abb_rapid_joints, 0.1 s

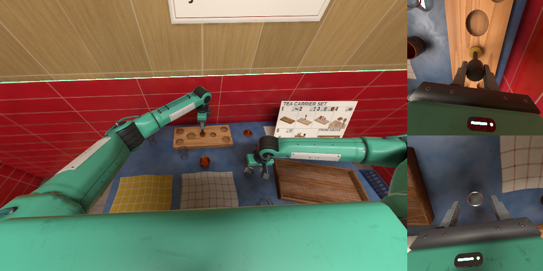R joints 68 60 -105 125 -119 70 -108, 401 -265 97, 0 1 -100, 0 100 1, 66. L joints 64 5 -71 62 60 -90 -43, 676 -22 138, 0 -1 -100, 100 -9 0, 33. Torso joints 828. Base. Camera 131 -6 751, 60 -2 -80, -4 -100 0
T_ROB_R: MoveAbsJ [68.3,59.9,-104.6,124.6,-119.4,69.6,-108.5], vmax, fine, tool0;
T_ROB_R: g_MoveTo 66.0;
T_ROB_L: MoveAbsJ [63.6,4.7,-71.3,61.5,59.7,-89.9,-42.9], vmax, fine, tool0;
T_ROB_L: g_MoveTo 32.7;
Set_torso [827.8];
Set_base [0.0,0.0,0.0];

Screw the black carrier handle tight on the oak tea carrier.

T_ROB_R: MoveAbsJ [68.4,59.9,-104.6,124.7,-119.3,69.7,-108.4], vmax, fine, tool0;
T_ROB_L: MoveAbsJ [65.5,5.5,-75.1,62.1,62.7,-88.4,-67.5], vmax, fine, tool0;
T_ROB_L: g_MoveTo 23.2;
Set_torso [826.8];
Set_base [0.1,0.1,0.0];
